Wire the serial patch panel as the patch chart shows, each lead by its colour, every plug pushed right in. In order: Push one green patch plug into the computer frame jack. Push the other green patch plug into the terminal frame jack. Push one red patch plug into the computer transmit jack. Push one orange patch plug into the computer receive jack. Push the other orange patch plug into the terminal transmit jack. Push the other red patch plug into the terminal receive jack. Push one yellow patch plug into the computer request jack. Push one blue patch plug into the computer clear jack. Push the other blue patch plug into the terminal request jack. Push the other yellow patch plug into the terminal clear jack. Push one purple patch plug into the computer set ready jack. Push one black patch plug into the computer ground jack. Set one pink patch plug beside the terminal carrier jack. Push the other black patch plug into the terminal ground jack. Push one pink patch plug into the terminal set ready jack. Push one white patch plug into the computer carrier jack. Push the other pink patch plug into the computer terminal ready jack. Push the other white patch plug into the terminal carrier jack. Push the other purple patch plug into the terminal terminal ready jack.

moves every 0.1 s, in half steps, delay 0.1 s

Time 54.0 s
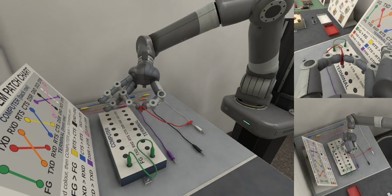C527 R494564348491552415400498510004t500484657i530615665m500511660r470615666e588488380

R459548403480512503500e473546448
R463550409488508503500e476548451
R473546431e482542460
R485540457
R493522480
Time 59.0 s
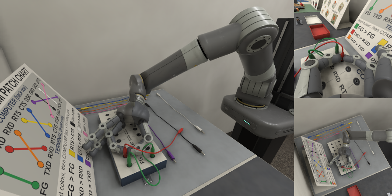C527 R484587328487540409401496513003t500484659i530602673m500510660r470603672e574507367

hold
Rt500520486i500498501m500470477r500497502
hold
Rt500521486i500498501m500469476r500496502
R500520500
R500522500t500522485i500498501m500468475r500495503
hold
Rt500523484i500498501m500467473r500495503
hold
Ri500498501m500466472r500494503
hold
Rt500518488m500473480r500496502
R500514500t500507497i500501500m500490495r500499500
R502504501t500499500m500501500r500501500
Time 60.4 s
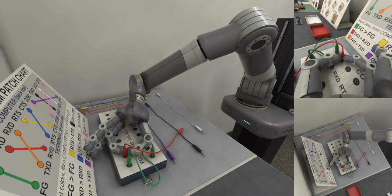C527 R484587328487540409401496512003t500484659i530596675m500510660r470600674e574507367

R500502500t500498500m500502500
R500500500t500496500m500503500r500501500
R501490498t500495500m500504500
R501478496500504497500t500495499i500513493m500507500r500507496
R501480496498506499500t500497499i500517490m500505500r500517489
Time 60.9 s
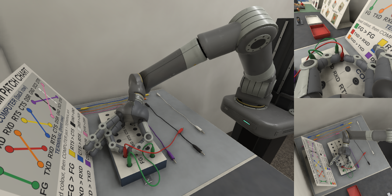C527 R484586329487541410401497512008t500481659i530598675m500512661r470602673e574506368

R502494494498508499500t500507499i500525483m500494499r500523483
R500502493500508500500t500507500m500494500r500517487
R500500493500506500500
Rt500501499m500499499
Rt500508495i500499501m500485491r500497502
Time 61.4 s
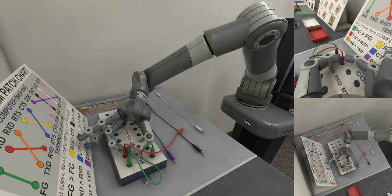C527 R484584327482541410402497518007t500483658i530622659m500513661r470623659e578504366

R500502497t500516489i500495504m500474481r500493506
Rt500522485i500492507m500466473r500493506
R500506500t500521486i500492506m500468475r500492506
R500510500i500492506m500468476r500492506
R500514500i500492506r500492506
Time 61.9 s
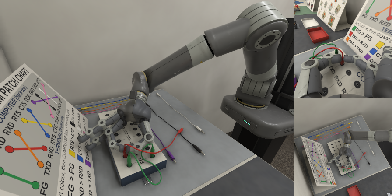C527 R484584327482540410402498519002t500485656i530617663m500511659r470617663e578504366

R500518500t500520487i500492505r500492505
R500524500i500492505r500492505
R500526500i500494504r500492505
R497528500i500493504r500492505
R497530500
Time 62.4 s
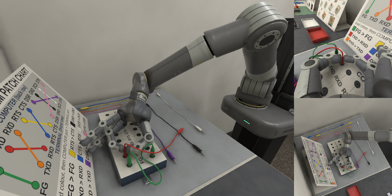C527 R484584327481540410402497519003t500485656i530606671m500511659r470605671e578505366

R500530500i500497502
R503530500i500497501
R500530500e497514490
R499530502501500498500i500499500
R500530500i500497501
